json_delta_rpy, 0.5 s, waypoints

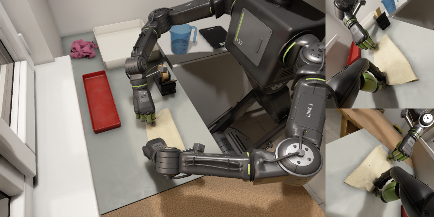R 493 9 15, 0 -1 -100, 5 100 -1, 6, tips 15 35 124, 24 57 125, 6 56 125, -10 40 66, -21 39 59. L 512 197 16, 0 -1 -100, -2 100 -1, 1, tips 14 -35 126, 25 -50 126, 7 -52 126, -10 -41 66, -22 -39 59. Base. Camera 638 548 743, -23 -60 -77, -94 35 1

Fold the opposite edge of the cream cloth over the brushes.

{"right": {"position": {"x": 0.1, "y": 0.7, "z": -2.2}, "rotation": {"roll": -0.2, "pitch": 0.1, "yaw": 0.0}, "grip": 0.00, "thumb": {"thumb_x": 0.1, "thumb_y": 8.1, "thumb_z": 0.4}, "index": {"index_x": 0.4, "index_y": -10.0, "index_z": -0.4}, "middle": {"middle_x": 0.1, "middle_y": -9.2, "middle_z": 0.3}, "ring": {"ring_x": 0.0, "ring_y": -0.1, "ring_z": -0.1}, "little": {"little_x": 0.6, "little_y": -0.7, "little_z": -0.8}}, "left": {"position": {"x": 0.0, "y": -0.7, "z": -3.3}, "rotation": {"roll": -0.1, "pitch": 0.2, "yaw": 0.0}, "thumb": {"thumb_x": 2.2, "thumb_y": -22.4, "thumb_z": -8.4}, "index": {"index_x": -3.5, "index_y": 9.4, "index_z": -4.3}, "middle": {"middle_x": -1.6, "middle_y": 10.1, "middle_z": -5.5}, "ring": {"ring_x": 0.0, "ring_y": 0.0, "ring_z": -4.0}, "little": {"little_x": 1.0, "little_y": 0.0, "little_z": -3.0}}, "base": {"forward": -0.2, "left": 0.1, "turn_left": 0.0}}
